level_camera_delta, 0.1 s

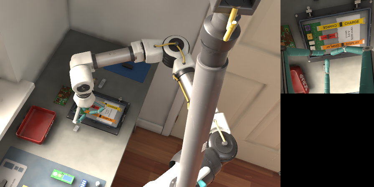R -89 1243 694, 3 100 6, 54 4 -84, 22, tips 0 -18 167, 15 9 168, -15 9 167. Camera 2037, 10 83 55, 99 -11 0

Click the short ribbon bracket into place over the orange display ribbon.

R485500476498540504501t500500500i500500500m500500500
